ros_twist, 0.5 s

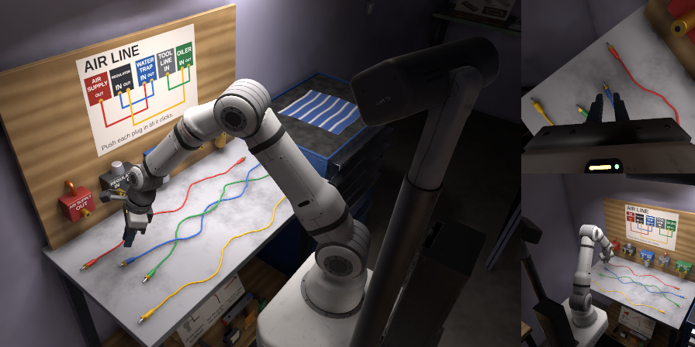R 606 210 95, 19 29 -94, 84 -55 0, 18. Base. Camera -149 662 975, 45 -65 -61, -80 -60 5

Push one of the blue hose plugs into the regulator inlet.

twist: {linear: {x: 0.003, y: 0.005, z: -0.048}, angular: {x: 0.00, y: 0.00, z: 0.54}}
gripper: {position: 0.038}
cmd_vel: {linear: {x: 0.000, y: 0.000}, angular: {z: 0.000}}
